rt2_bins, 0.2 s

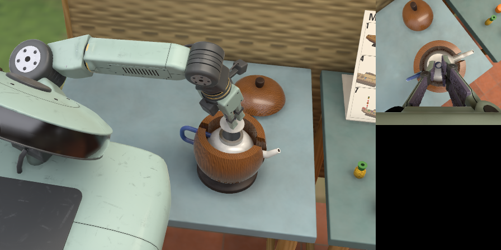R 600 -253 195, 36 -24 -90, -57 -82 0, 14. Base. Camera -326 -285 1147, 67 10 -73, 17 -99 3

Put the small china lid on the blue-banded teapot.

0 126 126 122 128 128 128 237 128 128 128
